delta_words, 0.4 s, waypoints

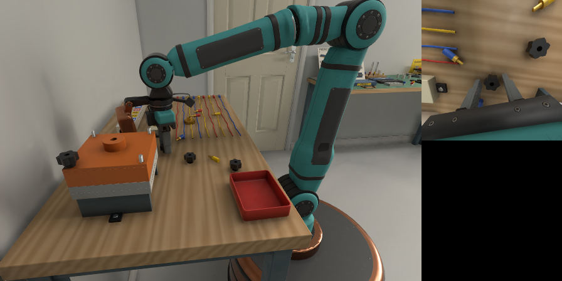R -142 327 619, 0 100 0, 42 0 -91, 46. Camera 349, 0 45 89, 100 1 0

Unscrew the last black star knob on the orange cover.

R left 5 up 100 near 11 ccw 2
